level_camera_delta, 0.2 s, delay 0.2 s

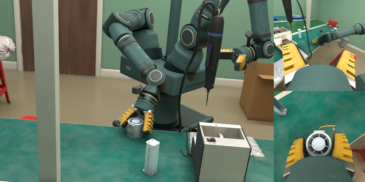R 31 585 1094, -37 67 -64, -86 0 50, 65. L 342 375 1259, -87 14 -47, -48 -4 88, 87. Camera 615, 3 38 93, 100 -7 0

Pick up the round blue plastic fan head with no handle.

R500500500500500500477 L500500500500500500501
